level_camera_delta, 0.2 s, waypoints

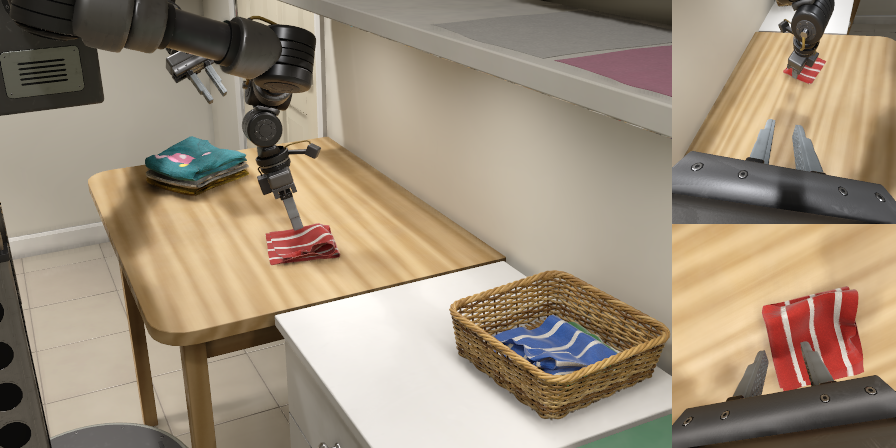R -99 648 1493, 28 96 -4, 15 -8 -99, 46. L -282 433 1720, 56 72 -41, -80 33 -51, 26. Camera 691, -1 40 91, 100 2 0

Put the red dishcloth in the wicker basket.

R501512501499500500500 L500500500
